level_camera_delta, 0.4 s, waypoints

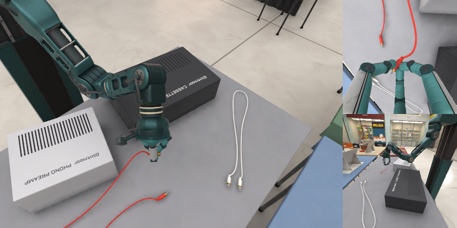R -15 610 327, 7 100 -7, -1 7 100, 5, tips 0 -17 152, 7 4 149, -7 4 148. Base. Camera 1563, 4 79 61, 100 -6 0

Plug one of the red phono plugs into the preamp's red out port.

R500500500500500500524t500533478i471483470m529484471 B463500509
